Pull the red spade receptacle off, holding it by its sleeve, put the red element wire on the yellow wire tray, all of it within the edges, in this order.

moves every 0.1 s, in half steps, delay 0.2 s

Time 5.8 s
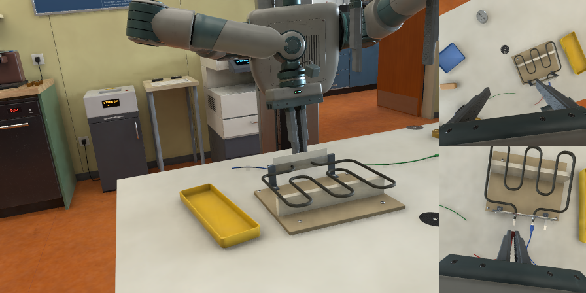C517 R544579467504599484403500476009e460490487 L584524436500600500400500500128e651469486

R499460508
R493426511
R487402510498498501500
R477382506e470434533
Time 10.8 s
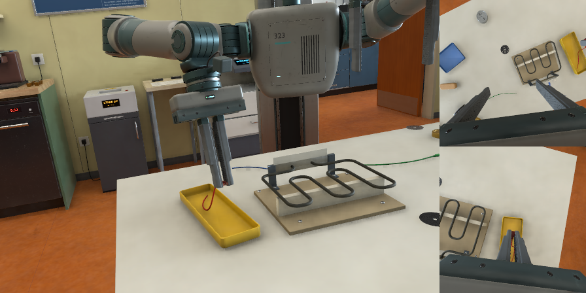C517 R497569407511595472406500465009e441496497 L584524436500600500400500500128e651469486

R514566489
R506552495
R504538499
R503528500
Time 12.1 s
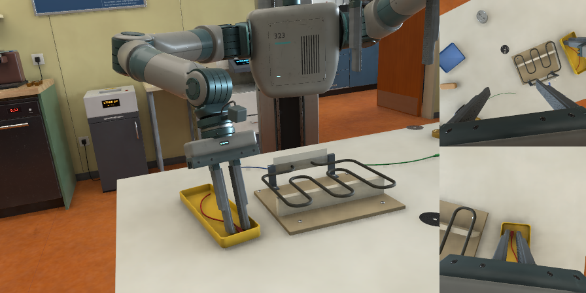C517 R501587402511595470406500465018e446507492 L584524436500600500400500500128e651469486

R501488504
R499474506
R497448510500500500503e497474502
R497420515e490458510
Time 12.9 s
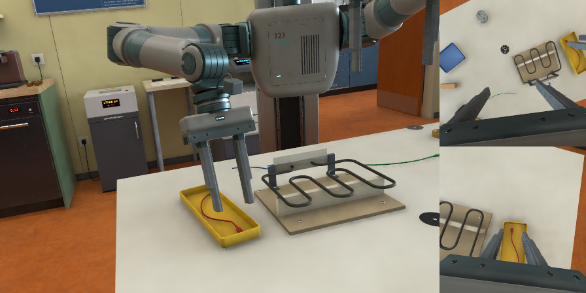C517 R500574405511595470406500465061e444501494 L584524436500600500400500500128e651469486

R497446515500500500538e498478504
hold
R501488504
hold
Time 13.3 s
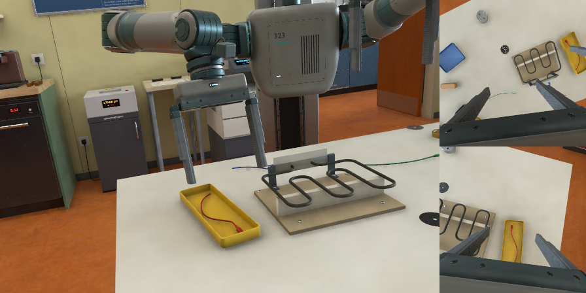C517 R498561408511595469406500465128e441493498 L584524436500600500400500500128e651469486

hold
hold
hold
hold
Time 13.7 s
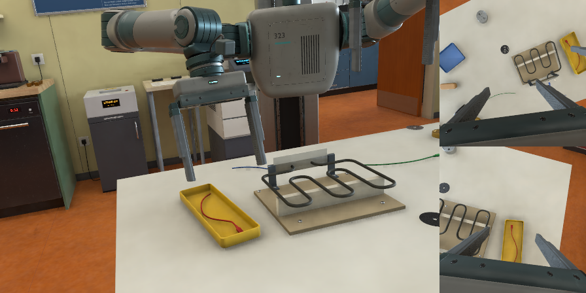C517 R498560408511595469406500465128e440493498 L584524436500600500400500500128e651469486

hold
hold
hold
hold
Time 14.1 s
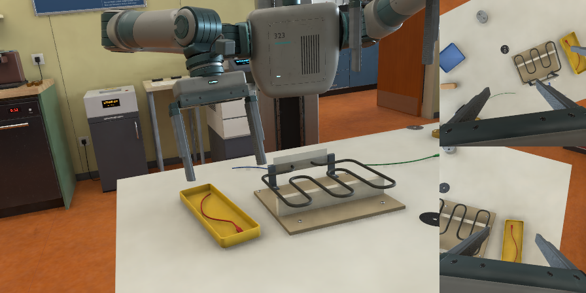C517 R498560408511595470406500465128e440493498 L584524436500600500400500500128e651469486

done
